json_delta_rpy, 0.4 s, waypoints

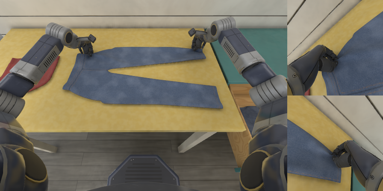R 718 -291 816, 5 0 -100, 100 0 5, 0, tips 17 49 120, 22 59 126, 4 54 124, -12 52 122, -27 54 109. L 673 294 816, 4 0 -100, -100 0 -4, 0, tips 16 -48 121, 21 -59 126, 3 -54 124, -12 -51 122, -27 -53 109. Base. Head 0 58. Camera 101 0 1312, 53 0 -85, 0 -100 0

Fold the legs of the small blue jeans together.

{"right": {"position": {"x": -2.3, "y": 0.7, "z": 16.1}, "rotation": {"roll": 0.0, "pitch": 0.4, "yaw": -0.1}, "thumb": {"thumb_x": 4.0, "thumb_y": 29.0, "thumb_z": -18.0}, "index": {"index_x": -2.7, "index_y": -26.9, "index_z": -11.9}, "middle": {"middle_x": 0.0, "middle_y": -10.0, "middle_z": -4.0}, "ring": {"ring_x": 0.0, "ring_y": -0.1, "ring_z": -0.1}, "little": {"little_x": 0.2, "little_y": -0.1, "little_z": 0.0}}, "left": {"position": {"x": -2.2, "y": -1.0, "z": 11.2}, "rotation": {"roll": 0.1, "pitch": -0.1, "yaw": 0.0}, "thumb": {"thumb_x": 5.0, "thumb_y": -31.1, "thumb_z": -19.0}, "index": {"index_x": -1.7, "index_y": 26.8, "index_z": -12.3}, "middle": {"middle_x": 1.3, "middle_y": 9.8, "middle_z": -4.9}, "ring": {"ring_x": 0.0, "ring_y": 0.4, "ring_z": -0.3}, "little": {"little_x": 0.0, "little_y": 1.0, "little_z": 0.0}}, "head": {"pan": -0.1, "tilt": 0.0}}
